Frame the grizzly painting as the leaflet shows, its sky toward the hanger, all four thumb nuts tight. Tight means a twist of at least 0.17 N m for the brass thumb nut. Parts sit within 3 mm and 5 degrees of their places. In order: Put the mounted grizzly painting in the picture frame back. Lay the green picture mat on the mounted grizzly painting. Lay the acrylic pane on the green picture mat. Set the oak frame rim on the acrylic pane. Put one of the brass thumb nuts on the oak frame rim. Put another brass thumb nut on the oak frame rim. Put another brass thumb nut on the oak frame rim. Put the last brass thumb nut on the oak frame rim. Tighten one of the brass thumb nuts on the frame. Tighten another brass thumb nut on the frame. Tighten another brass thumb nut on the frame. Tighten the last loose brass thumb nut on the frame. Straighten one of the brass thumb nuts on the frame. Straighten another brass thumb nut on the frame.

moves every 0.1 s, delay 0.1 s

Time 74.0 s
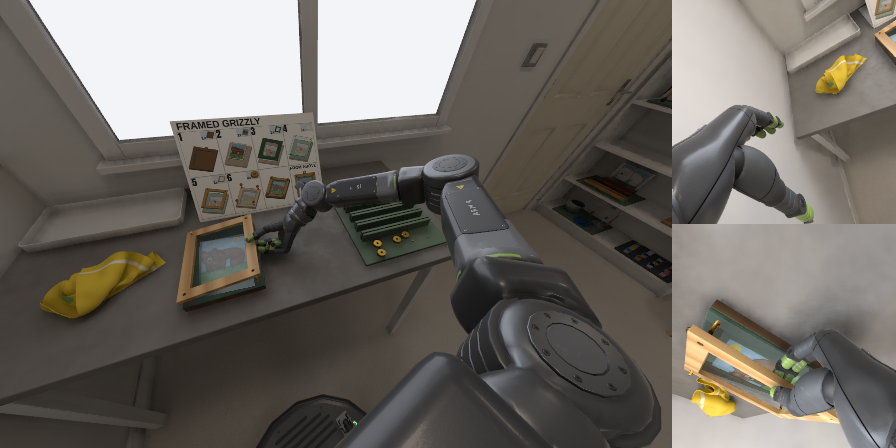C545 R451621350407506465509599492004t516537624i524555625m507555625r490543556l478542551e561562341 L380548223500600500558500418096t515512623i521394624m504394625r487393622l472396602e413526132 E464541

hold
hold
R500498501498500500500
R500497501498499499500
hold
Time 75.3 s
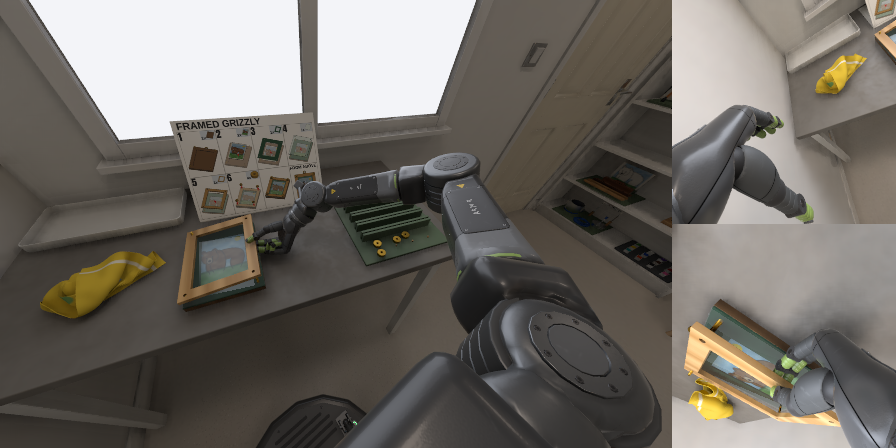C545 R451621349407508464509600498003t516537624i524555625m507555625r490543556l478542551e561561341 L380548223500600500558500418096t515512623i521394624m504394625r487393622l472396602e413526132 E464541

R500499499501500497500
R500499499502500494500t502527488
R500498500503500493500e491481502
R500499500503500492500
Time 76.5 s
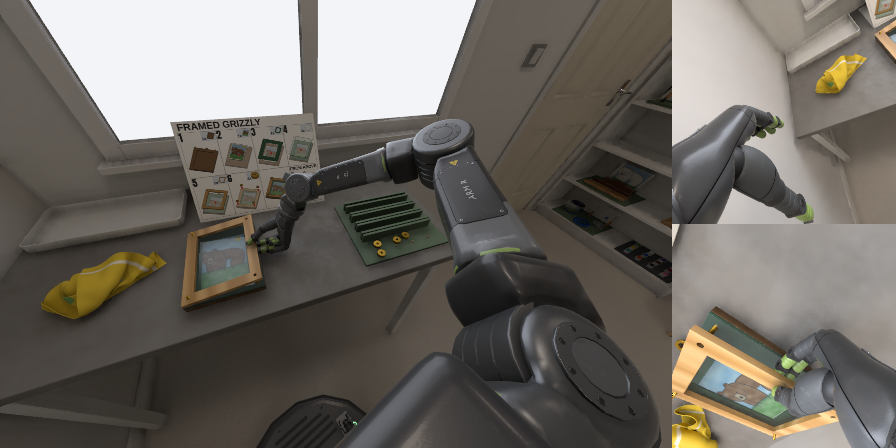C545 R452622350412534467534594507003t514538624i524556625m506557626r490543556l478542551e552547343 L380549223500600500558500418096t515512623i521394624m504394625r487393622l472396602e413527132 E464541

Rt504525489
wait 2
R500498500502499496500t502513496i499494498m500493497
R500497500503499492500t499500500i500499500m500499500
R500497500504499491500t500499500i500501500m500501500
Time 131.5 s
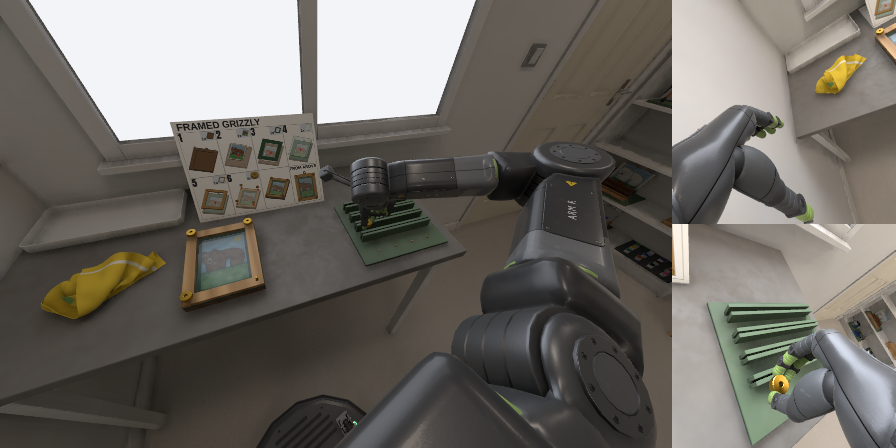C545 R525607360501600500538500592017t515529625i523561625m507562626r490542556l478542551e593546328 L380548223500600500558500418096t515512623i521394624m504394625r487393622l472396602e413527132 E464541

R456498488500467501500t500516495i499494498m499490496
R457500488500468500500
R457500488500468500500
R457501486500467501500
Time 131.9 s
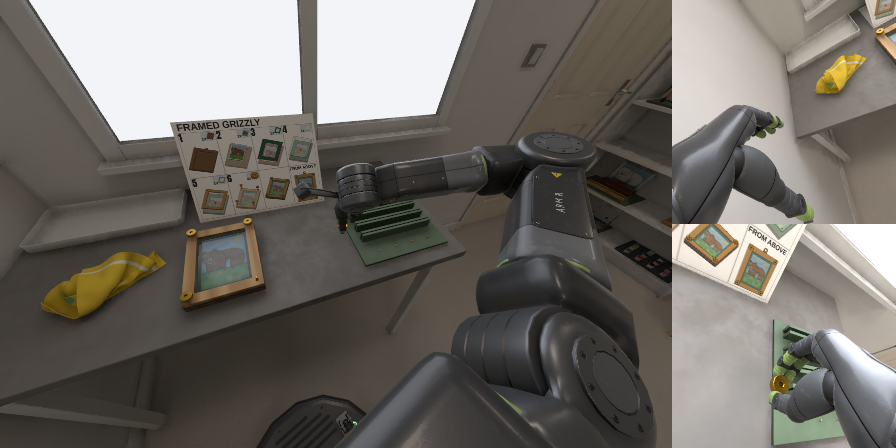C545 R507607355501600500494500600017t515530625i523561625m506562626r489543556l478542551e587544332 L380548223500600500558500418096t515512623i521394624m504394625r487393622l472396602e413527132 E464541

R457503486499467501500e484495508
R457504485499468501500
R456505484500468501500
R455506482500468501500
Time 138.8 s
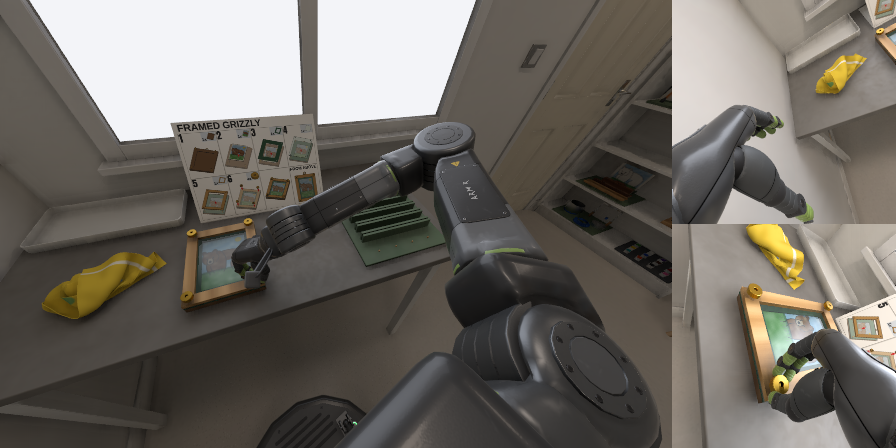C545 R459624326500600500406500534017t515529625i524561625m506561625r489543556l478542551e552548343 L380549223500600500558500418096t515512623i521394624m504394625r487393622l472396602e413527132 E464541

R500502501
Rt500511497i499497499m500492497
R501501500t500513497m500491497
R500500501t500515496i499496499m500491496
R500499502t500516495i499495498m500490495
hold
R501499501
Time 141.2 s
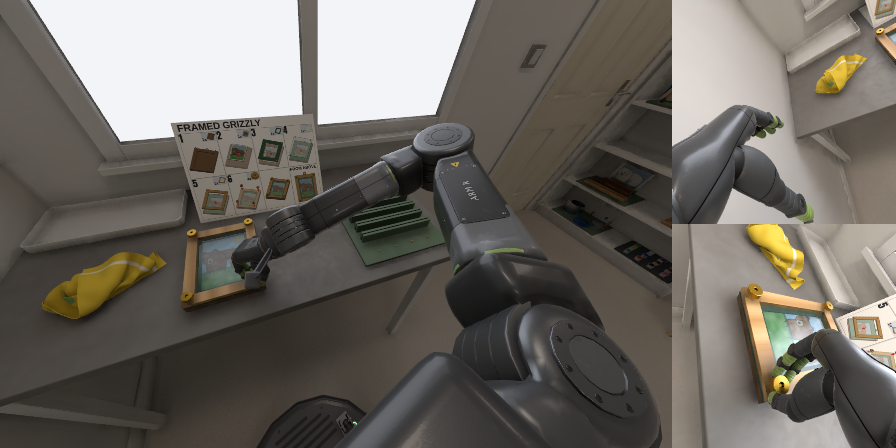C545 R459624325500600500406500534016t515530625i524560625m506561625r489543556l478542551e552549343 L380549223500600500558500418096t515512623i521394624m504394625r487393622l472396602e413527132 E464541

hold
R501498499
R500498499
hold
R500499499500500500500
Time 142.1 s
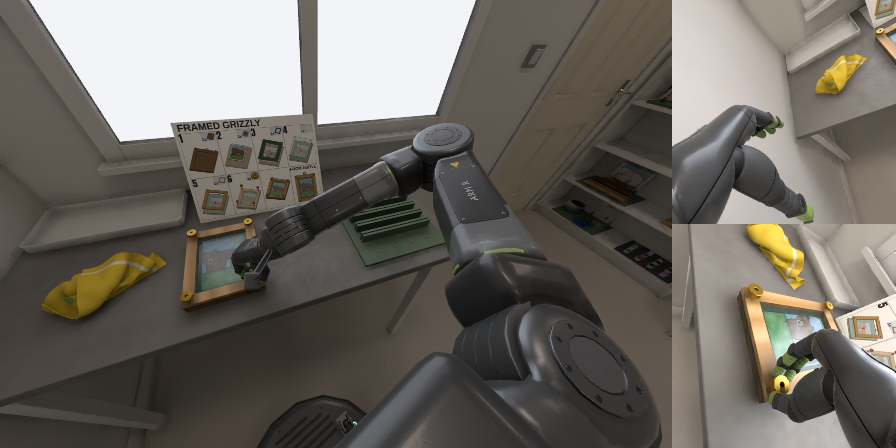C545 R459624325500600500406500534016t514530625i524560625m507562625r489543556l478542551e552549343 L380549223500600500558500418096t515512623i521394624m504394625r487393622l472396602e413527132 E464541

R501502498
R501501498
R500499499t502515496m499489495
R500500500
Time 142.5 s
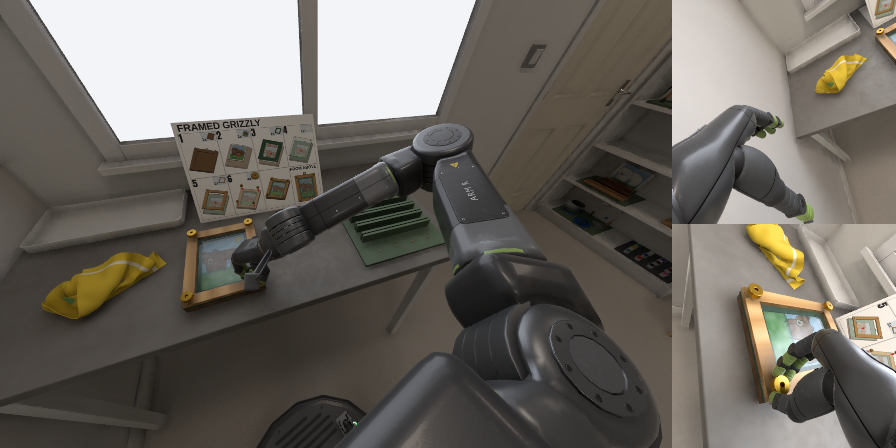C545 R459624325500600500406500534016t514530625i524560625m507562625r489543556l478542551e552549343 L380549223500600500558500418096t515512623i521394624m504394625r487393622l472396602e413527132 E464541

hold
R501501500
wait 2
R499500500
R500500500
R501500500
hold
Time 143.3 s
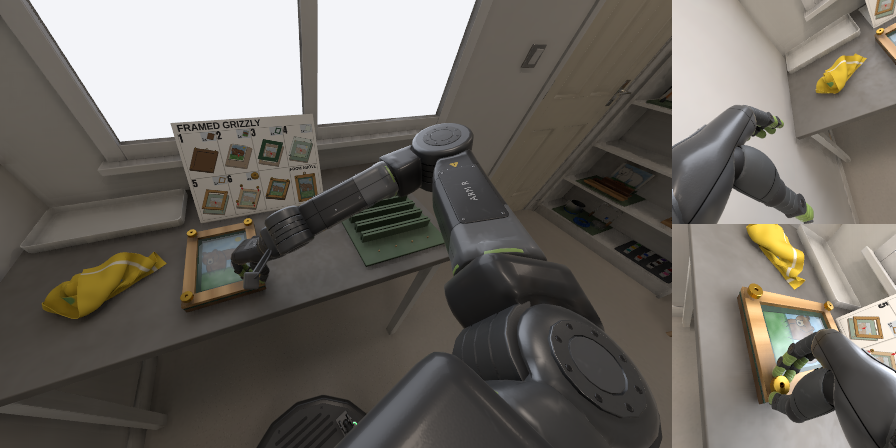C545 R459624325500600500406500534016t514529625i524560625m506561625r489543556l478542551e552549343 L380549223500600500558500418096t515512623i521394624m504394625r487393622l472396602e413527132 E464541

hold
R501501500
hold
R499499501
R500499501
hold
R500500500
R500501500
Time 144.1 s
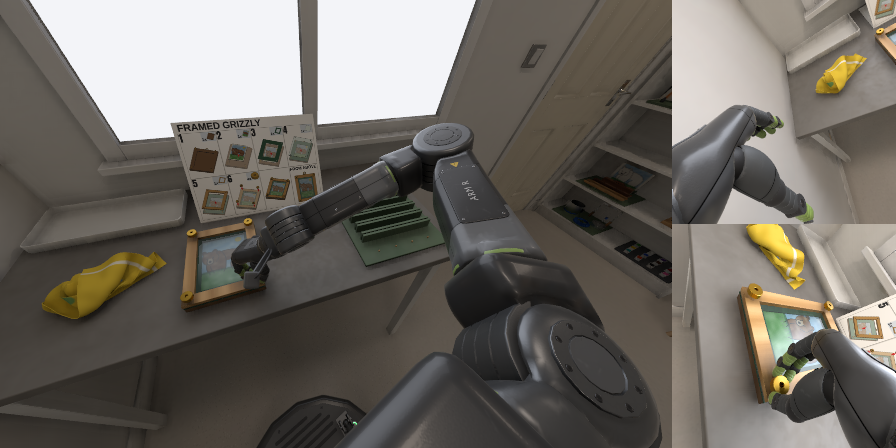C545 R459624325500600500406500534016t515529625i524560625m506561625r489543556l478542551e552549343 L380549223500600500558500418096t515512623i521394624m504394625r487393622l472396602e413527132 E464541

R501501501t502514496i499497499m499491496
R500501501t502515496m499490496
R499500501t502516496i499496499
R500499502
R501499502
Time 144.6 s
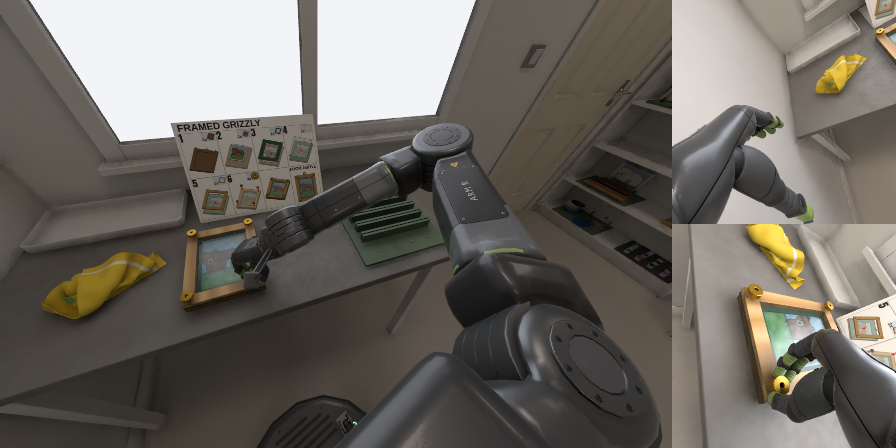C545 R459624325500600500406500534016t515529625i523560625m506561625r489543556l478542551e552549343 L380549223500600500558500418096t515512623i521394624m504394625r487393622l472396602e413527132 E464541

R501500502
R501501502t501512497i500498499m500492497
hold
R501502501t501514496i499497499
R501501502t500515496i499496499m500491496
R501500503t500516496i499495499m500490496
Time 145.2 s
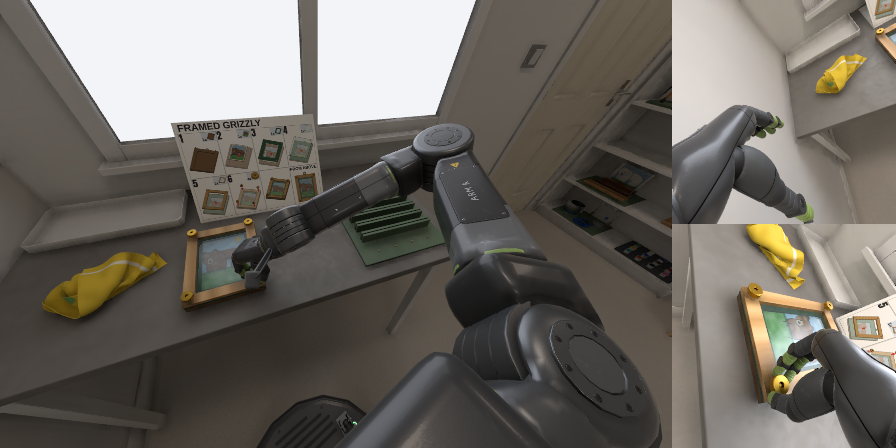C545 R459624326500600500406500534017t516529625i524561625m506561625r489543556l478542551e552549343 L380549223500600500558500418096t515512623i521394624m504394625r487393622l472396602e413527132 E464541

hold
R501500502
R501500501t500516495
R501501501
hold
R501500502
R502499502
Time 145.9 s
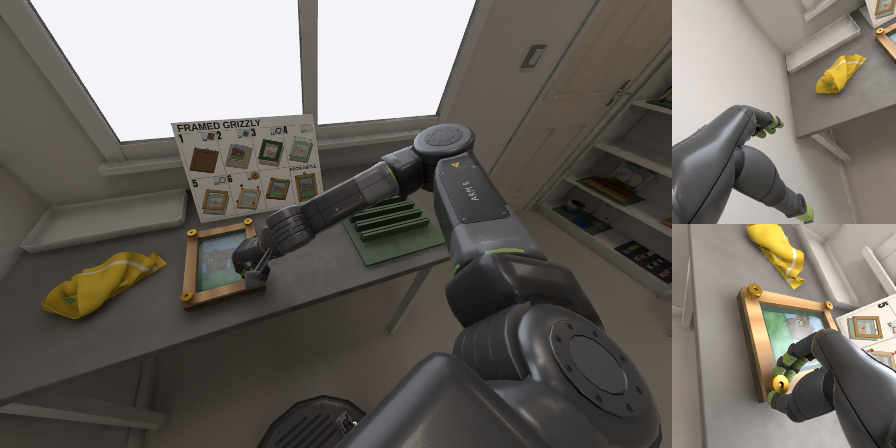C545 R459623326500600500406500534016t516530625i524561625m507561625r489543556l478542551e553549343 L380549223500600500558500418096t515512623i521394624m504394625r487393622l472396602e413527132 E464541

R502499501
R501500501
R501501500
R501501500
R501502501
R502501501
R503499501
hold
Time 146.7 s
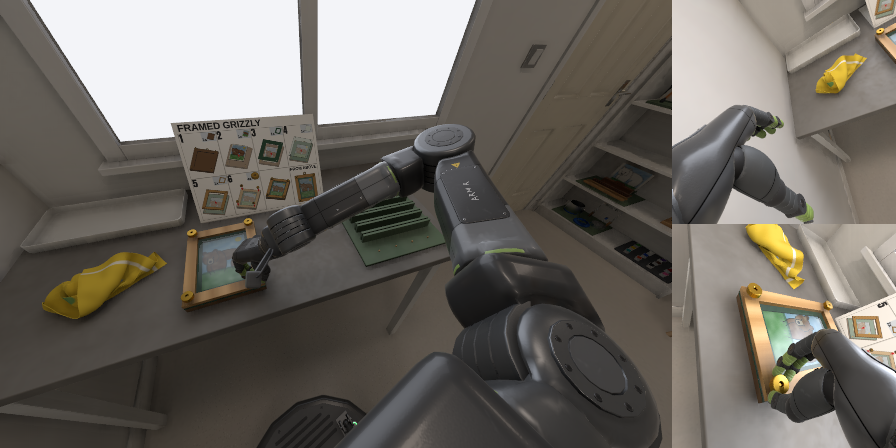C545 R460623326500600500406500534016t516530625i524561625m507562625r489543556l478542551e553549343 L380549223500600500558500418096t515512623i521394624m504394625r487393622l472396602e413527132 E464541

R501500500
R500501500
Rt499514496m499489495
R501502500
hold
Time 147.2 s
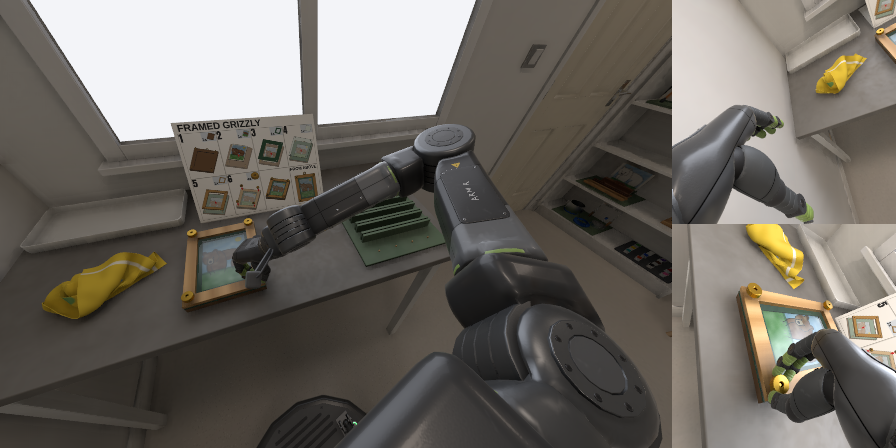C545 R459624326500600500406500534016t515530625i524560625m507561625r489543556l478542551e553549343 L380549223500600500558500418096t515512623i521394624m504394625r487393622l472396602e413527132 E464541

R502500500
R502499499
hold
R501501499
hold
R501501500
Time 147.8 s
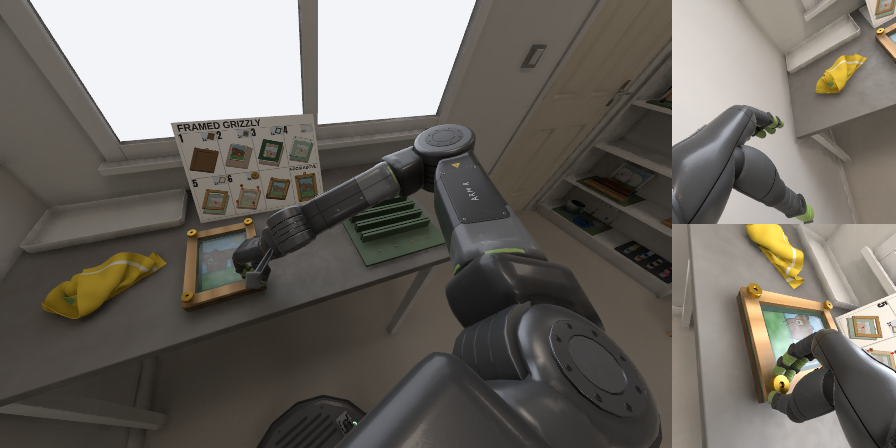C545 R459624326500600500406500534016t515530625i524560625m507561625r489543556l478542551e553549343 L380549223500600500558500418096t515512623i521394624m504394625r487393622l472396602e413527132 E464541

hold
R502500498
R501500499
hold
hold
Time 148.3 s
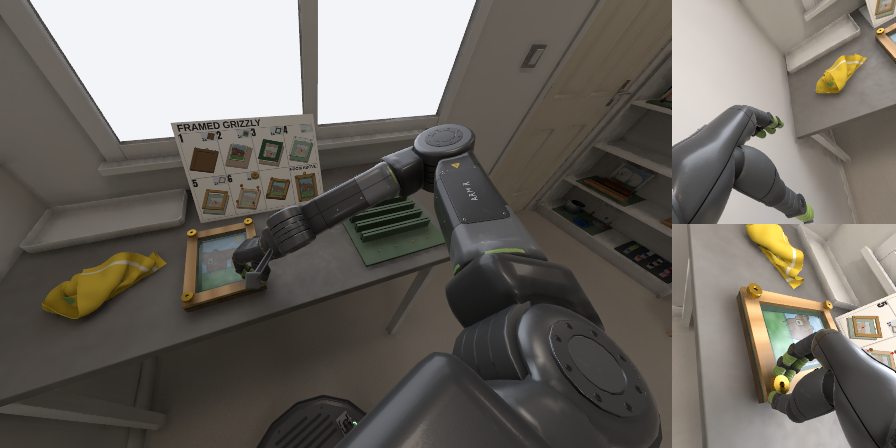C545 R459624325500600500406500534016t515530625i524560625m506562625r489543556l478542551e553549343 L380549223500600500558500418096t515512623i521394624m504394625r487393622l472396602e413527132 E464541

hold
R500501500
R501500499
R501499498
hold
R500499499
R500500500
hold
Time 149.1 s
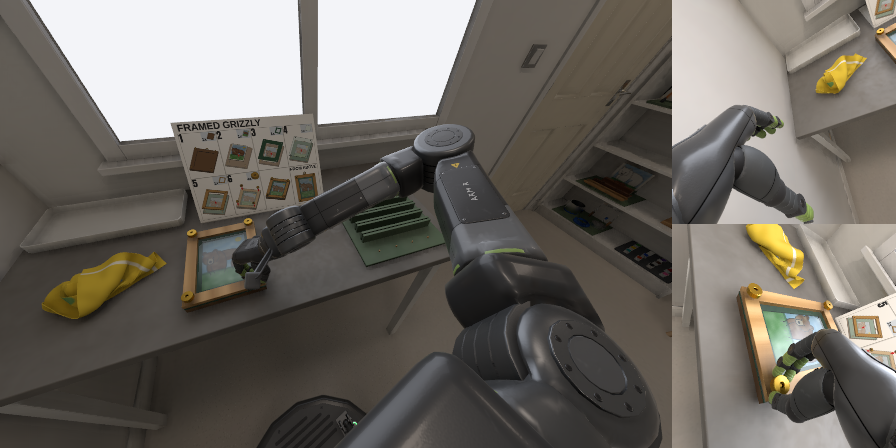C545 R459624325500600500406500534016t515530625i524560625m506561625r489543556l478542551e553549343 L380549223500600500558500418096t515512623i521394624m504394625r487393622l472396602e413527132 E464540

R500501499t501515496m499489495
R501501499
R501500497
R500499498
R499499500
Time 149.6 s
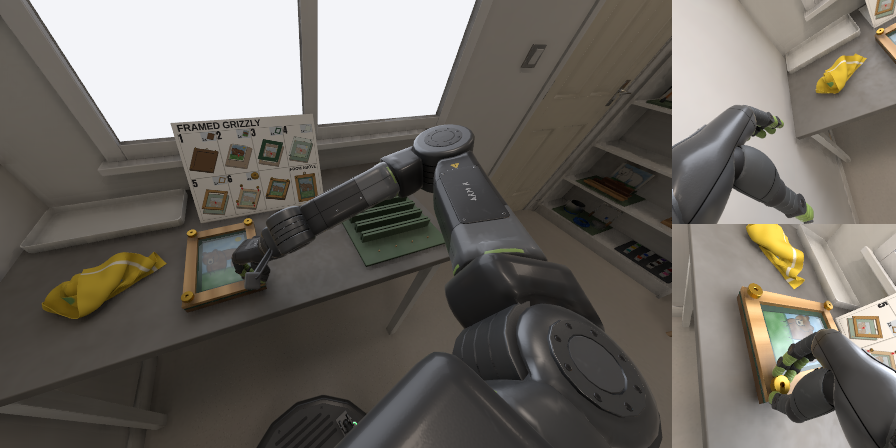C545 R459624325500600500406500534016t514530625i524560625m506561625r489543556l478542551e552549343 L380549223500600500558500418096t515512623i521394624m504394625r487393622l472396602e413527132 E464541

hold
R500500500
R500501500
hold
R501501500
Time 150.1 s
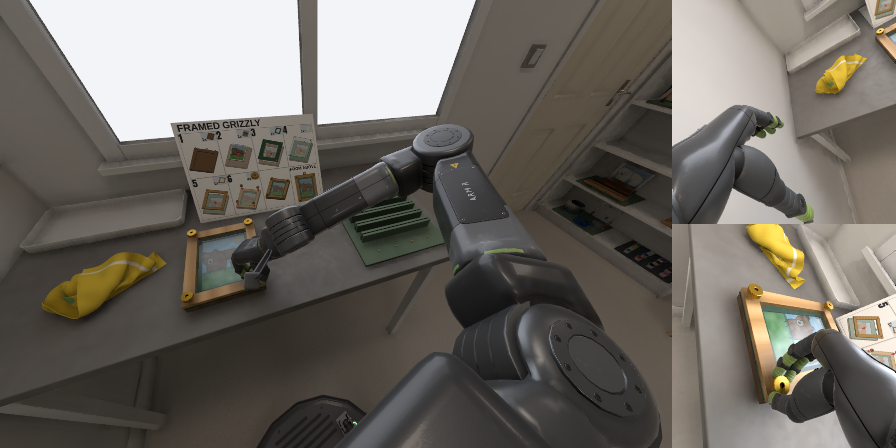C545 R459624325500600500406500534016t515529625i524560625m506561625r489543556l478542551e552549343 L380549223500600500558500418096t515512623i521394624m504394625r487393622l472396602e413527132 E464541

R500500498
R499499499
R500499500
R500500501
hold
R500501501t501514497i499497499m500491497
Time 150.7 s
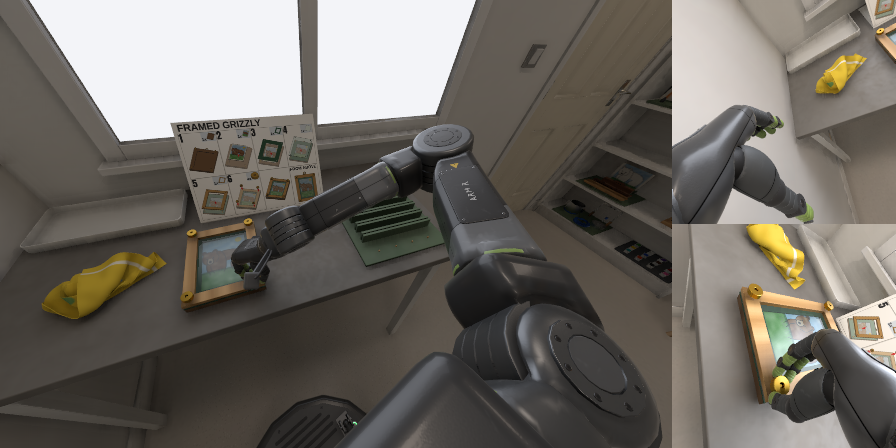C545 R459624325500600500406500534016t515529625i524560625m506561625r489543556l478542551e552549343 L380549223500600500558500418096t515512623i521394624m504394625r487393622l472396602e413527132 E464541

R500502500t502515496m500490496
R500501500t502516496
R499500500
R500500501
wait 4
R499499500
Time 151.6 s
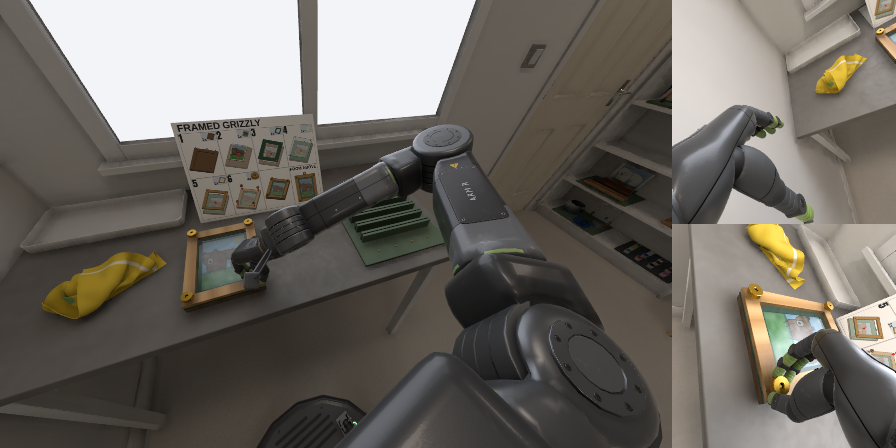C545 R459624325500600500406500534016t515529625i523559625m506560625r489543556l478542551e552549343 L380549223500600500558500418096t515512623i521394624m504394625r487393622l472396602e413527132 E464541

R499498501
R500499501
R500500501
hold
R500501501t500512497i500499499m500493497
Rt500514496i500498499m500492497
R499501500t500516496i500497499
R498500500t501517495m499491496
R498499501
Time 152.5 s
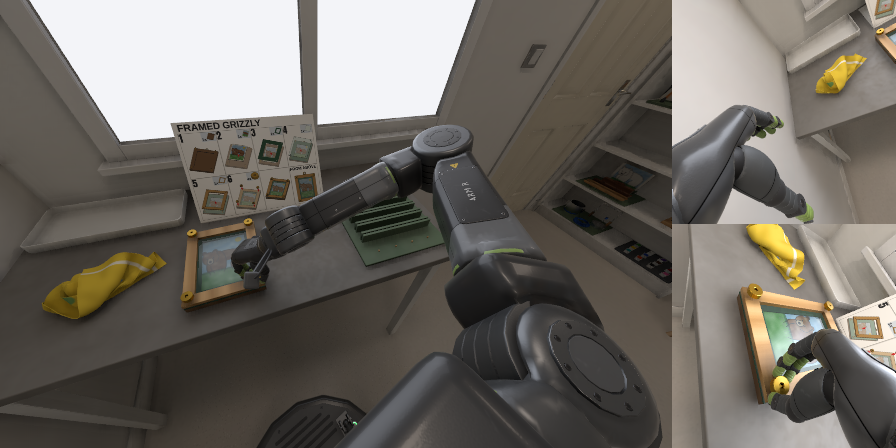C545 R459624325500600500406500534017t515528625i524559625m506560625r489543556l478542551e552549343 L380549223500600500558500418096t515512623i521394624m504394625r487393622l472396602e413527132 E464541

R499499501
R501499501
R501500501
hold
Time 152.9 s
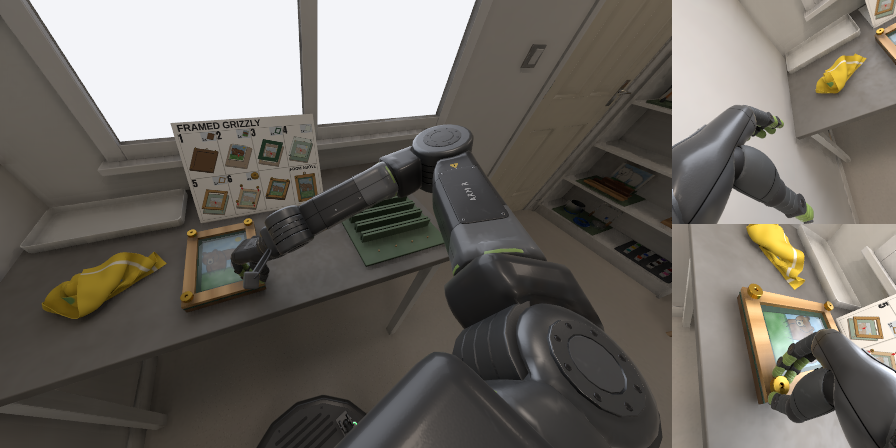C545 R459624325500600500406500534016t515529625i524560625m505560625r489543556l478542551e552549343 L380549223500600500558500418096t515512623i521394624m504394625r487393622l472396602e413527132 E464541

R500501501t500512497i499499499m500493497
Rt500513496i499498499m500492496
R499501502t500515496i499497499m500491496
R498501502t500517495
R498499502
R501499502
hold
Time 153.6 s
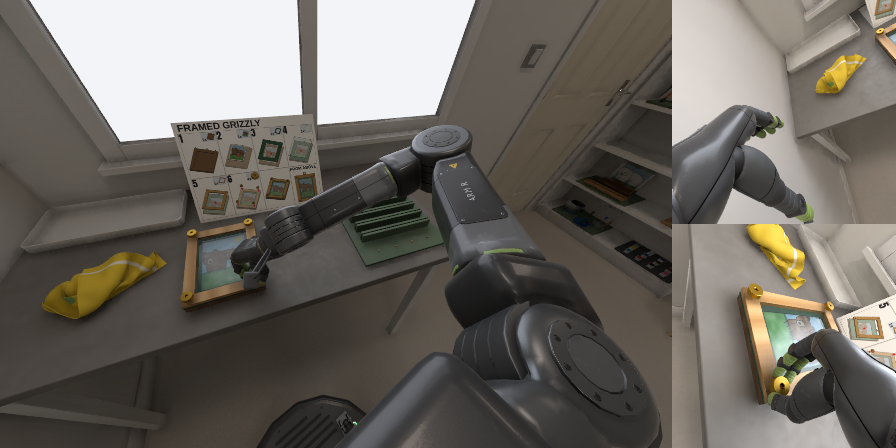C545 R458624326500600500406500534016t515528625i523559624m506560624r489543556l478542551e552549343 L380549223500600500558500418096t515512623i521394624m504394625r487393622l472396602e412527132 E464541

R501500502
R501501502
hold
hold
R501501502500522500500
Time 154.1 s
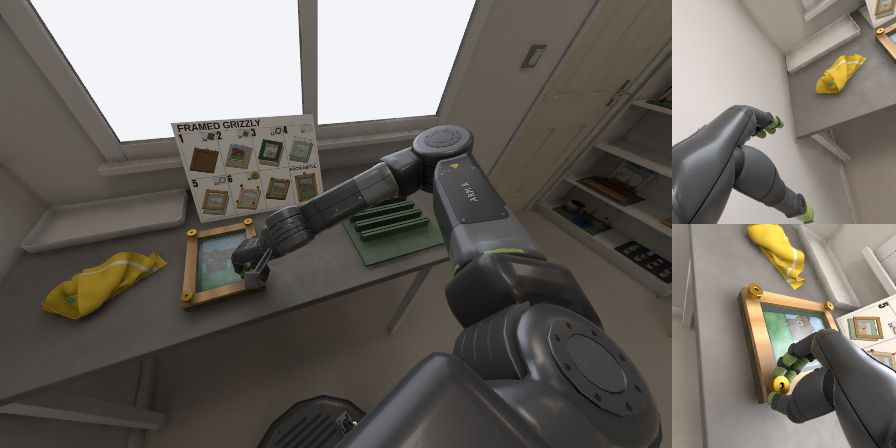C545 R459624326500600500406500534016t515529625i523560625m506560625r489543556l478542551e552550343 L380549223500600500558500418096t515512623i521394624m504394625r487393622l472396602e413527132 E464541

R500501503500544500500
R500501502500558500500e457516500
R500501503500559500500
R500501503500561500500
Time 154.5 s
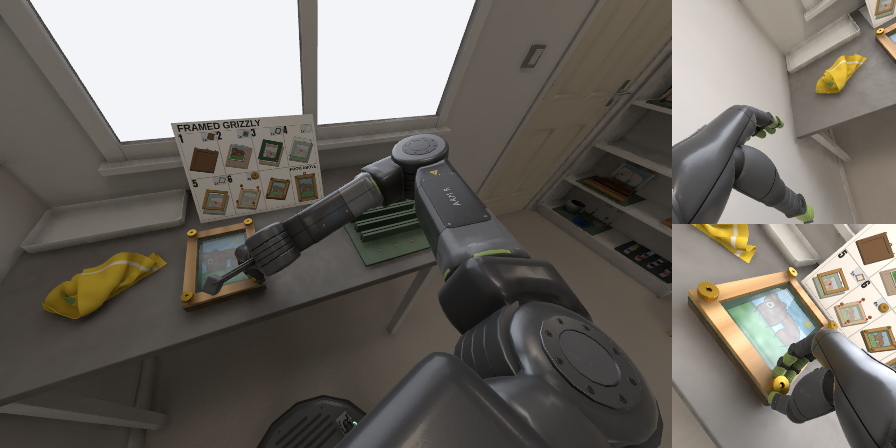C545 R459624326500600499449500586016t515529625i523560625m506561625r489543556l478542551e538555343 L380549223500600500558500419096t515512623i521394624m504394625r487393622l472396602e413527132 E464540

R501501503500560499500e447513490
R501501502500561499500e445499486
R501501502501560499500e448481484
R502500502501560499500e452471481
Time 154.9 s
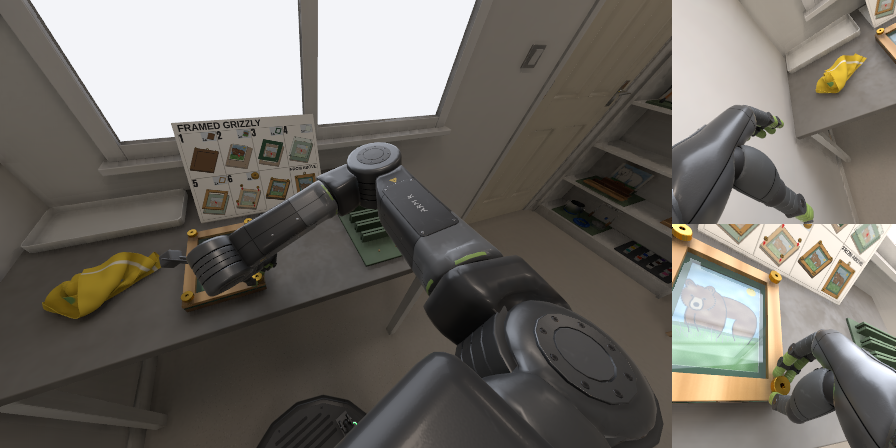C545 R459624326499600499530501596016t514529625i523559624m506561625r489543556l478542551e518555339 L380549223500600500558500418096t515512623i521394624m504394625r487393622l472396602e413527132 E464540

R502500502500560499500e460474481
R502500502500561499500e470486484
R502500502500560500500e478495488
R502500501500560500500e488502493
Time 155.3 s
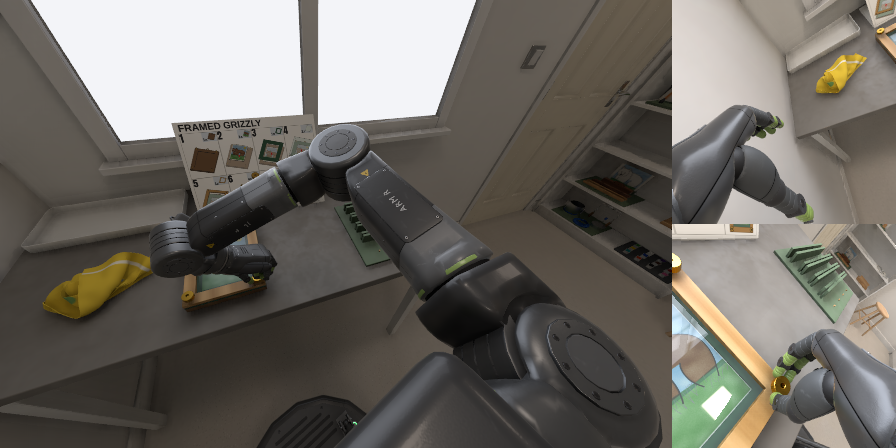C545 R460624327500600500591500542016t513529624i523559624m506561625r489543556l478542551e506548333 L380549223500600500558500419096t515512623i521394624m504394625r487393622l472396602e413527132 E464540

R502500501500560500500t503516496m500489495
R502500500500561500500
R502500500500561500500
R501500500499560501500
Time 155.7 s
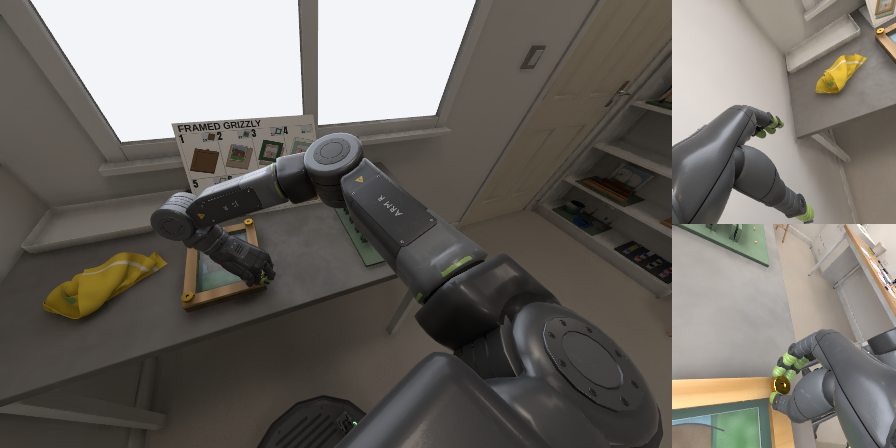C545 R460624326500600501592500462016t514529625i523560625m506561625r489543556l478542551e507553334 L380549223500600500558500418096t515512623i521394624m504394625r487393622l472396602e413527132 E464541

R501500501499561501500
R501500501500561501500e535504516
R501500500500561500500
R501500500500560500500
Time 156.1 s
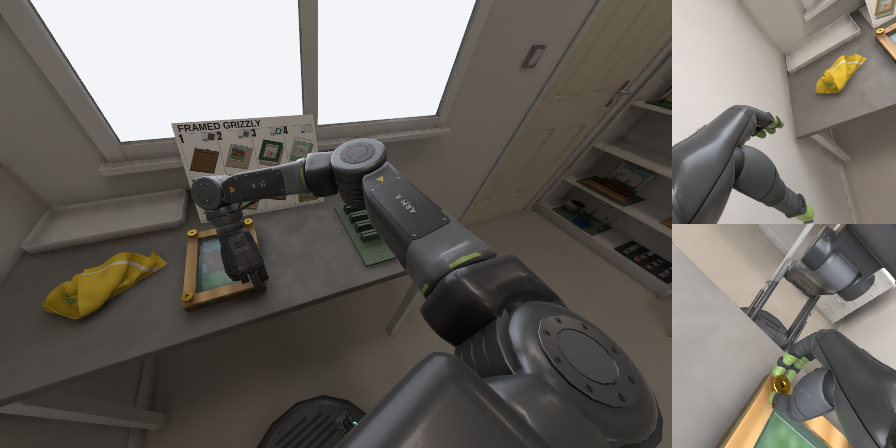C545 R460624326500600501534501406016t514530625i523560625m506562625r489543556l478542551e520555339 L380549223500600500558500418096t515512623i521394624m504394625r487393622l472396602e413527132 E464541

R500500501499561501500
R500500501499561501500
R500500501500560501500
R500500501500556501500
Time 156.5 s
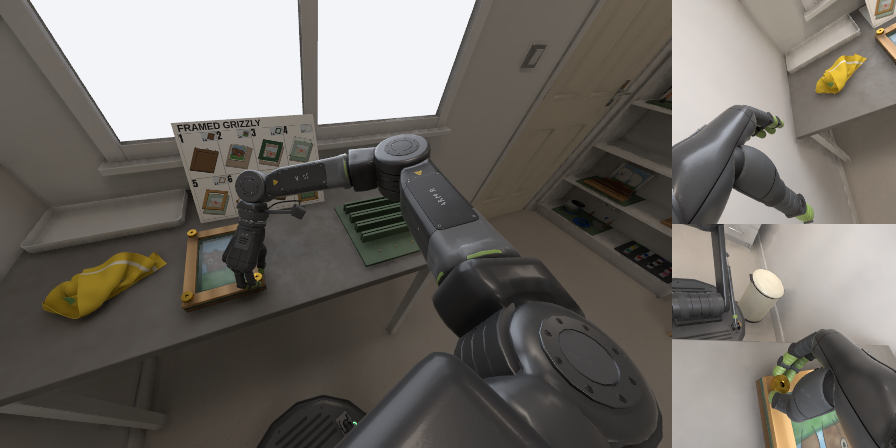C545 R459624326501600501453501412016t515530625i524561625m506562625r489543556l478542551e540553343 L380549223500600500558500418096t515512623i521394624m504394625r487393622l472396602e413527132 E464541

R500500501500552501500
R500500501500541501500
R500500501500523501500
hold
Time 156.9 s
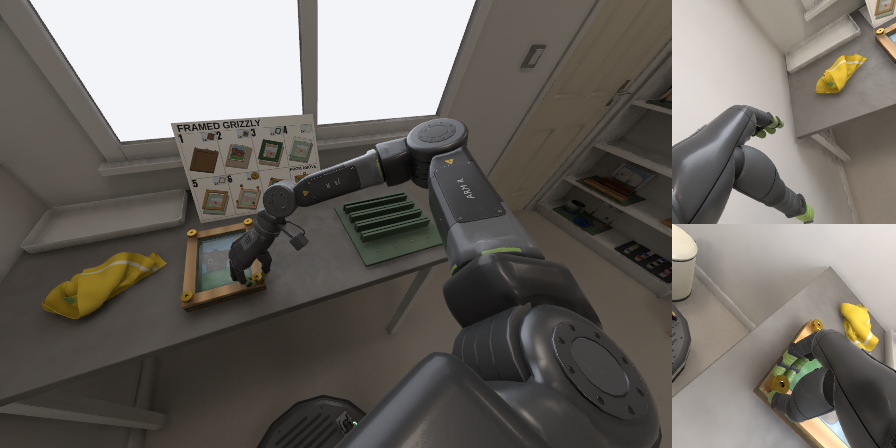C545 R459624326501600501414501450016t515530625i524561625m506562625r489543556l478542551e549546343 L380549223500600500558500418096t515512623i521394624m504394625r487393622l472396602e413527132 E464541

R500500501499501501500
hold
hold
Rt500512497m499491496
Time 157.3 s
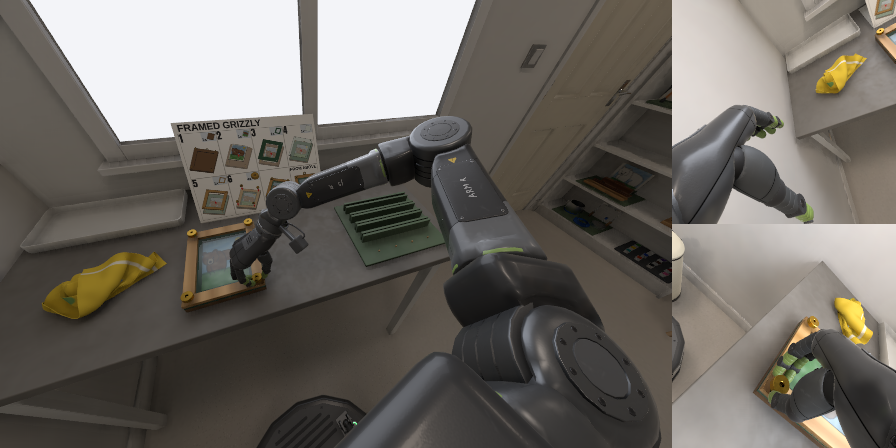C545 R459624326500600500413500450018t516529625i524561625m506562625r489543556l478542551e550546343 L380549223500600500558500418096t515512623i521394624m504394625r487393622l472396602e413527132 E464541

Rt500505499i500499500m500496499
Rt500499500i500501500m500501500
Rt500499500
Rt500499500i500502500m500502500
Rt500498500i500503500m500502500
Rt500495500i500505500m500505500r500500501l500500501
Rt499495499i500506500m500505500r500498503l500498504
Rt499497499m500504500r501497504l500499503
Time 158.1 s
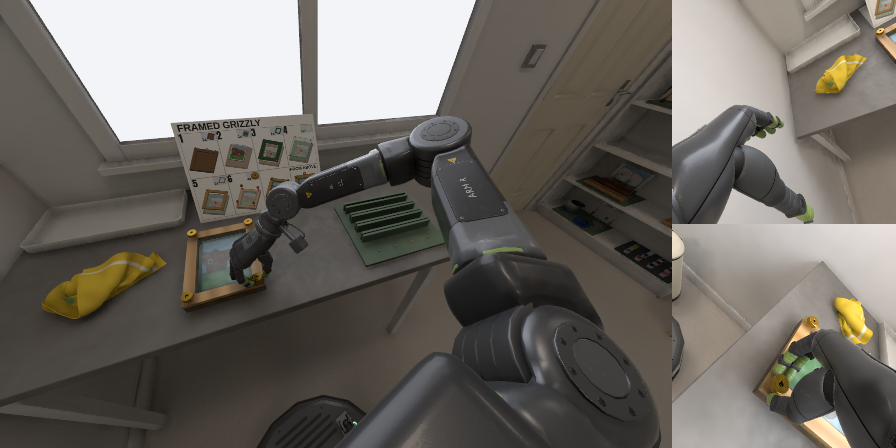C545 R459624326500600500413500450027t516525625i524566625m506566625r490543557l478542551e550546343 L380549223500600500558500418096t515512623i521394624m504394625r487393622l472396602e413527132 E464541

Rt500500499r500498507l501498505
R501499500500498500500t500501500m500501500l501500503
R501499501500484500500r500500504l500500503
R501499501501466500500r500500502l500500502
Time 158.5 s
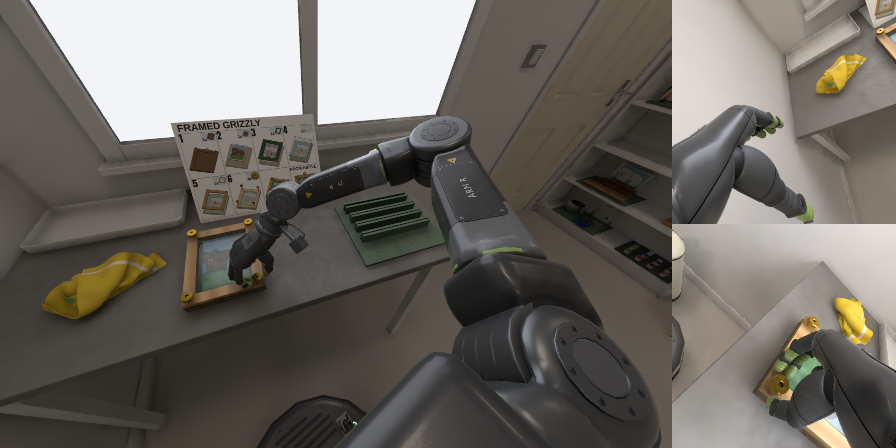C545 R459624325500600500415500448031t515524624i524569625m506569625r490540564l478540557e550548343 L380549223500600500558500418096t515512623i521394624m504394625r487393622l472396602e413527132 E464541

R501499501500453500500r500500502
R501499501500446500500
R500499500500441500500l501500501
R500499500500439500500
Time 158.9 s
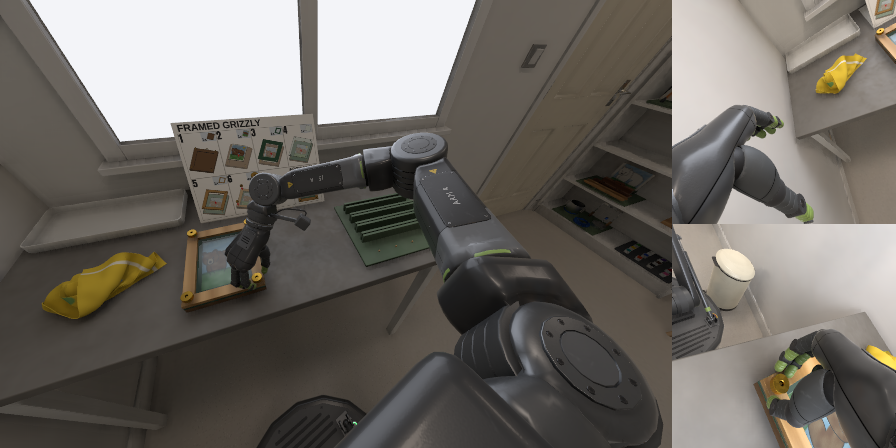C545 R460624326500600501465500406031t515524624i524569625m506569625r490540566l478540558e536555343 L380549223500600500558500418096t515512623i521394624m504394625r487393622l472396602e413527132 E464541

R500499500500438499500
R501500501501438499500l500499501
R501499500501438499500
R501499501501438499500
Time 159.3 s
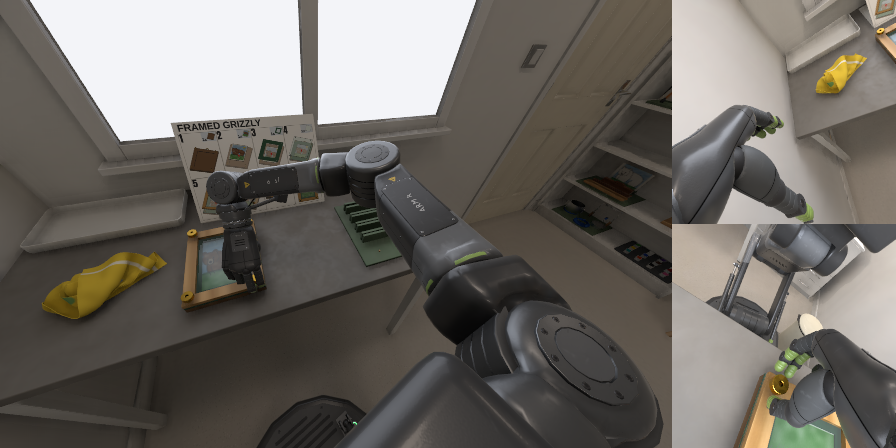C545 R460624326499600500548500412031t515524624i524569625m506569625r490540566l479539560e516557338 L380549223500600500558500418096t515512623i521394624m504394625r487393622l472396602e413527132 E464541

R501499501501439499500e467489484
R501499501501439500500
R501499501501438500500
R501500501501438500500
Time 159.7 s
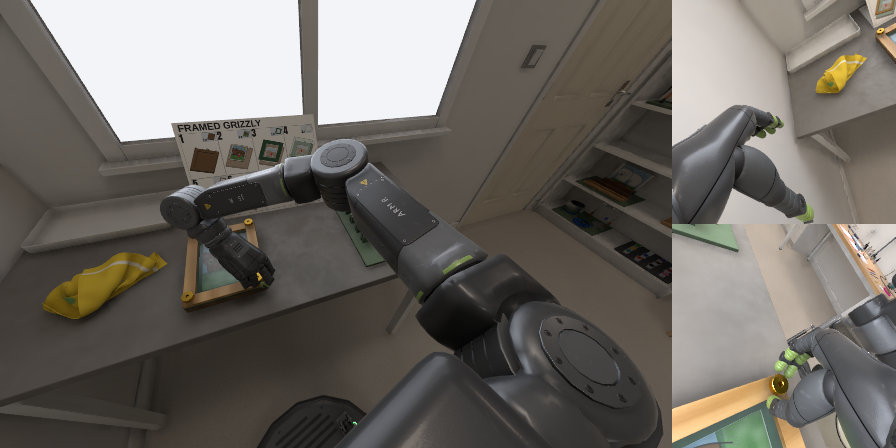C545 R460624326500600499598500478031t515524624i524569625m506569625r490540566l478539560e506552333 L380549223500600500558500419096t515512623i521394624m504394625r487393622l472396602e413527132 E464540

R501500501501438500500
R501499501501439500500
R501499501501439500500e509477503
R500499500500440500500
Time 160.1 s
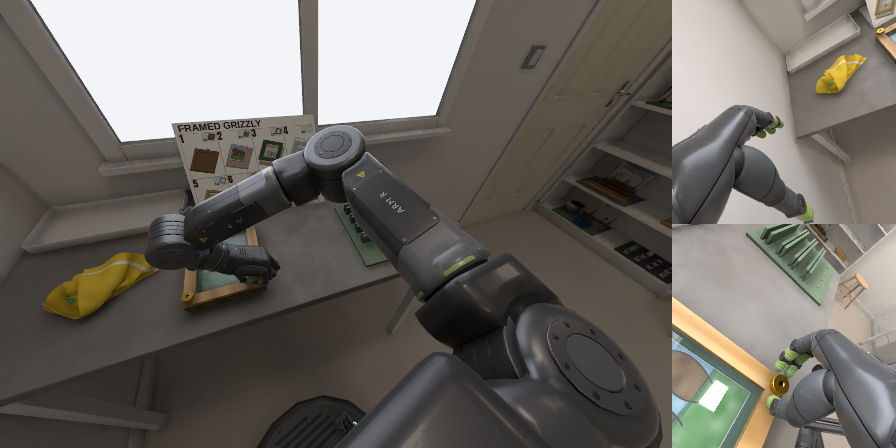C545 R460624326500600500579500561031t515524624i524569625m506569625r490540566l478539560e507545333 L380549223500600500558500418096t515512623i521394624m504394625r487393622l472396602e413527132 E464540

R501499500500440500500
R501499500500439500500
R501499500500439500500
R501499500500439500500e542484511
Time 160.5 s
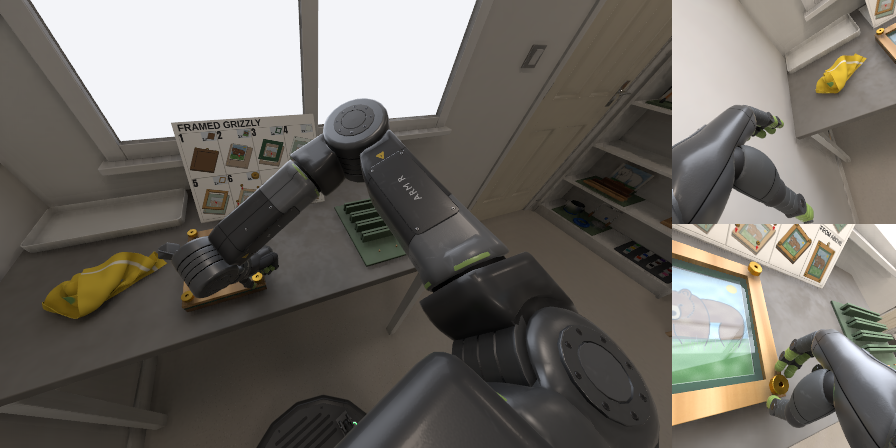C545 R460624326500600500507500600031t515524624i524569625m506569625r490540566l478539560e519537337 L380549223500600500558500418096t515512623i521394624m504394625r487393622l472396602e413527132 E464541

R501499500500445500500
R501499501500459501500
R501499501500474501500t500504500i500496500m500496500
Rt500505500
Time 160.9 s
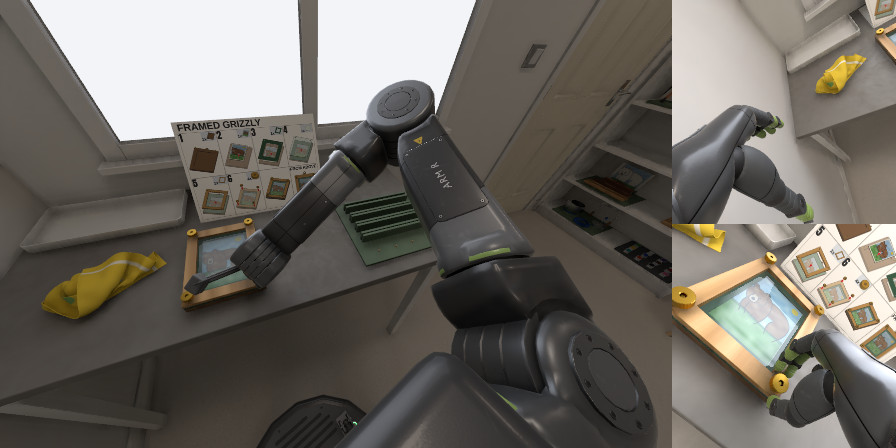C545 R460624326500600501442500581030t515524624i524569625m506569625r490540566l478539560e533534340 L380549223500600500558500418096t515512623i521394624m504394625r487393622l472396602e413527132 E464541

Rt500505500i500496500m500495500
Rt500504500i500496500m500495500
R500500501499500500500t500504500i500496500m500495500
Rt500499500i500496500m500498500
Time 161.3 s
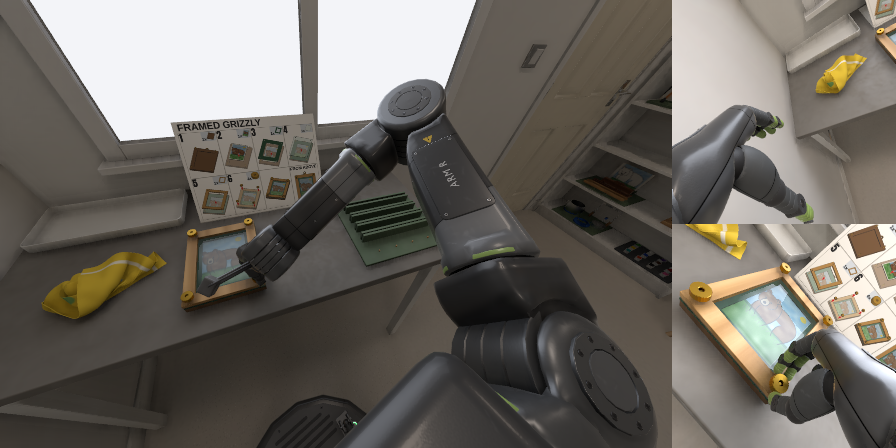C545 R460623326500600501437500578020t515529625i524564625m506563625r490540566l478539560e534534340 L380549223500600500558500418096t515512623i521394624m504394625r487393622l472396602e413527132 E464541

R501500501500508500500t500503499i500499500
R501500501500529500500t501509497i499498499m500497498r500500498l501501498e473504495
R500500501500548500500t501514496i499496498m500495497r500500497
R500499500500558500500i499495498r500500497l501500497
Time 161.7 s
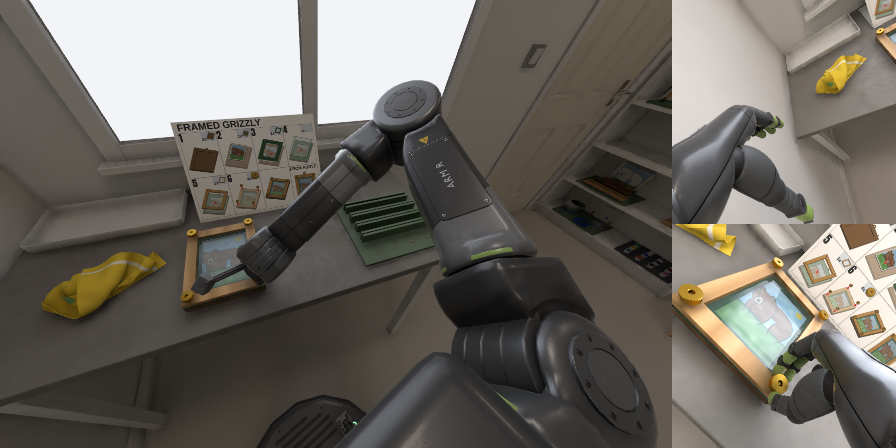C545 R460624326500600500458500591018t515529624i524563625m506563625r490540565l479539559e525535339 L380549223500600500558500418096t515512623i521394624m504394625r487393622l472396602e413527132 E464540

R500499501500559500500t502514496i499494498m500494498r500500497l501500497
R500499501500558500500r500500497e462515487
R500499501501558500500i499495499r500500497l500500498
R501499501501558500500t503514496r500500497l500500498
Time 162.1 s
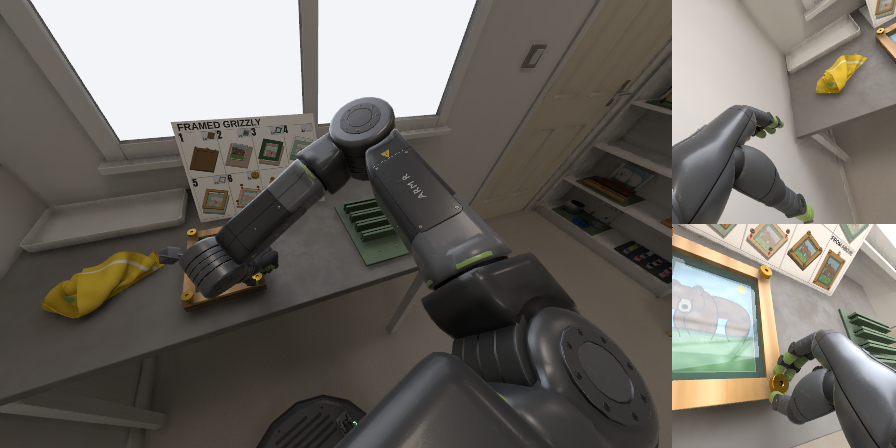C545 R460624326500600500537500593018t514530624i524562625m507563625r490540561l479540555e511542335 L380549223500600500558500419096t515512623i521394624m504394625r487393622l472396602e413527132 E464541

R501499501500558500500
R501499502499559500500t504514496r500501497l500501498
R501499502499559500500e490514496
R501499501500559500500e494506497
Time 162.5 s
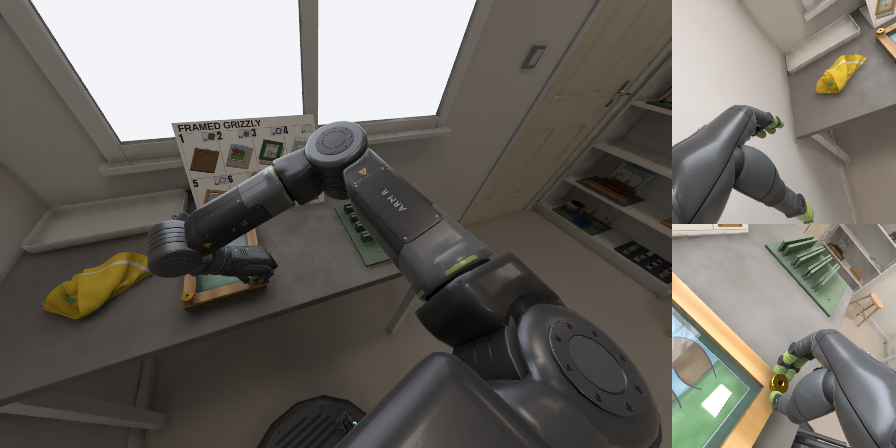C545 R460624326500600500593500536017t514530624i524562625m507563625r490540558l479540553e505549333 L380549223500600500558500419096t515512623i521394624m504394625r487393622l472396602e413527132 E464540

R501499501500558500500r500501499l500501498
R501499501500558500500
R501499501500559500500e516509509
R501499501500559500500r499501499
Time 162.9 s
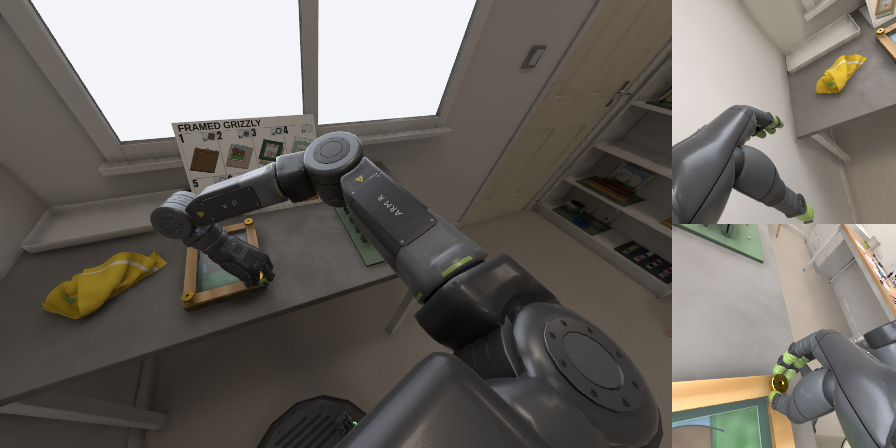C545 R460624326500600500591500458017t515530624i524562625m507562625r490541557l478541551e508552334 L380549223500600500558500418096t515512623i521394624m504394625r487393622l472396602e413527132 E464541

R502499501500559501500
R502499501500559501500
R502499501500558501500
R502499501499559501500
